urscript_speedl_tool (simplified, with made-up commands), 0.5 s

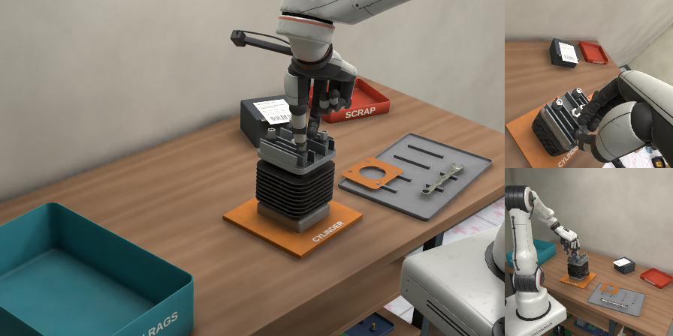R 108 681 1348, -2 100 0, 31 1 95, 13, tips 21 49 177, 34 84 178, 9 84 178, -14 58 91, -30 55 82. Base. Camera 904, 1 49 87, 100 -2 0

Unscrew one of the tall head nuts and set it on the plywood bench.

speedl(in_tool([0.006, 0.005, 0.008, -0.01, 0.01, 2.05]), a=5)
rq_move(230)
set_thumb([0.000, 0.000, 0.000])
set_index([0.000, 0.000, 0.000])
set_middle([0.000, 0.000, 0.000])
set_ring([0.000, 0.000, 0.003])
set_little([0.002, 0.000, 0.006])
set_base([0.000, 0.000, 0.000])
